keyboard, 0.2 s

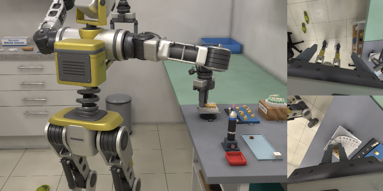R 270 541 1484, 0 100 0, 66 0 75, 20. L -99 277 1755, 0 100 0, 95 0 -30, 110. Base. Camera 612, 0 32 95, 100 0 0

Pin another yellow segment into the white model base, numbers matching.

R> r12 z9
